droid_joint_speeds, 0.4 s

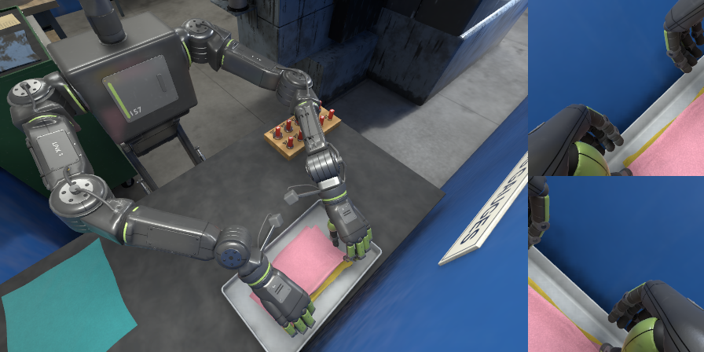R joints 86 7 -99 47 -125 39 -130, 741 -23 74, 26 4 -96, 94 19 26, 27, tips 15 26 124, 21 68 126, 4 68 125, -12 68 122, -28 70 109. L joints 74 28 -73 65 47 -45 34, 721 157 75, 25 -6 -97, -95 18 -26, 29, tips 15 -25 124, 21 -69 125, 4 -69 125, -12 -69 122, -28 -71 110. Torso joints 399. Base. Camera 755 -117 705, -44 35 -83, 64 77 -1

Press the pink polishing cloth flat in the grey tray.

[0.01, 0.02, 0.00, 0.05, 0.02, 0.04, 0.01, 0.72, 0.000, 0.000, 0.000, 0.000, 0.000, 0.000, 0.000, 0.000, 0.000, 0.000, 0.000, 0.000, 0.000, 0.000, 0.000, -0.02, 0.09, 0.01, 0.19, -0.06, -0.07, 0.09, 0.70, 0.000, 0.000, 0.000, 0.000, 0.000, 0.000, 0.000, 0.000, 0.000, 0.000, 0.000, 0.000, 0.000, 0.000, 0.000, 0.000, 0.000, 0.000, 0.000]
